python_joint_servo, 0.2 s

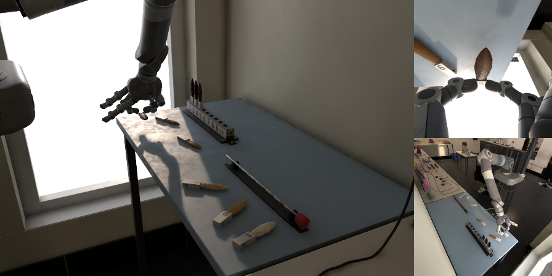R joints 2 72 48 95 138 -21 71, 527 455 48, -2 53 -84, -99 9 8, 12, tips 0 -22 158, 30 125 157, 0 14 160, -30 123 158. Torso joints 891. Camera 130 -786 500, 43 81 -40, 88 -48 -2
arm.servo_j([0.034, 1.254, 0.839, 1.663, 2.404, -0.370, 1.232])
arm.gripper.move(0.012)
arm.move_thumb(0.000, -0.022, 0.158)
arm.move_index(0.030, 0.125, 0.157)
arm.move_middle(0.000, 0.014, 0.160)
arm.move_ring(-0.030, 0.123, 0.158)
torso.move(0.891)

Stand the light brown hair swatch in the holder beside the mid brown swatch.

arm.servo_j([0.004, 1.210, 0.839, 1.642, 2.393, -0.478, 1.204])
arm.gripper.move(0.000)
arm.move_thumb(0.000, -0.013, 0.154)
arm.move_middle(0.000, -0.001, 0.152)
arm.move_ring(-0.030, 0.125, 0.157)
